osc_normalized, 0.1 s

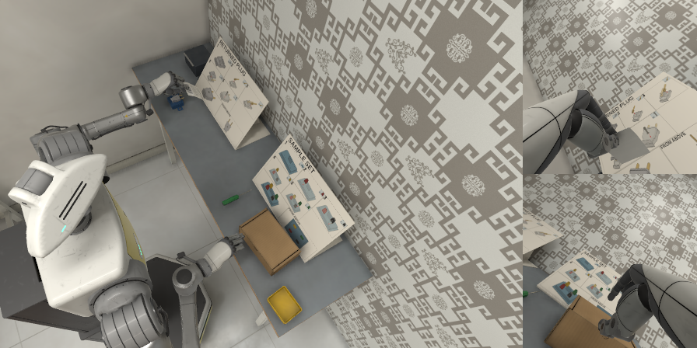R 418 -80 141, 72 12 -68, 68 11 73, 23, tips 14 24 134, 16 79 135, 6 47 80, -11 44 71. L 523 604 211, 77 4 -64, -64 -4 -77, 0, tips 17 -39 134, 19 -51 134, 7 -48 68, -11 -47 60. Base. Camera 217 -403 1386, 29 37 -88, 87 -48 8

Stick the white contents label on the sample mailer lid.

[-0.001, 0.003, 0.001, 0.000, 0.000, 0.000, 0.56, 0.000, 0.000, 0.000, 0.000, 0.000, 0.000, 0.000, 0.000, 0.000, 0.000, 0.000, 0.000, -0.001, 0.004, -0.001, 0.000, 0.000, 0.000, 0.99, 0.000, 0.000, 0.000, 0.000, 0.000, 0.000, 0.000, 0.000, 0.000, 0.000, 0.000, 0.000, 0.004, -0.027, 0.000]
